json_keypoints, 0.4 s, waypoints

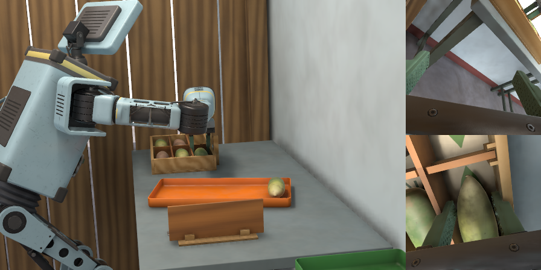R 527 -166 40, 2 3 -100, 90 -43 0, 47. L 199 264 -6, 77 -58 -27, -36 -75 56, 110. Base. Camera -595 -2115 585, 49 84 -21, 86 -51 -5
{"right": {"points": [524.8, -169.8, 159.6, 496.4, -151.3, 39.7, 557.2, -180.3, 39.7]}, "left": {"points": [107.0, 333.7, 26.4, 175.5, 215.7, 30.1, 222.9, 312.6, -42.5]}, "base": [0.0, 0.0, 0.000]}

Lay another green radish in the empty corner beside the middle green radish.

{"right": {"points": [525.1, -169.7, 159.6, 493.2, -149.7, 39.8, 560.5, -181.7, 39.7]}, "left": {"points": [107.2, 333.9, 26.3, 175.7, 215.9, 30.0, 223.1, 312.7, -42.7]}, "base": [0.1, 0.0, 0.001]}
